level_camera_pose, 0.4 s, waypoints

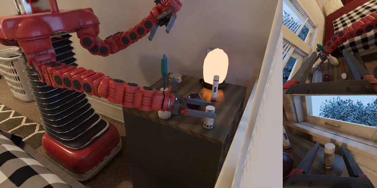R 222 392 575, 97 21 -9, -9 0 -100, 64. L 64 163 821, -35 42 -83, -76 39 52, 80. Camera 468, -3 48 88, 100 6 0
R556598394597521491491500400064 L516541455465542417424539552080

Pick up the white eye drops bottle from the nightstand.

R556598394597521490490500400024
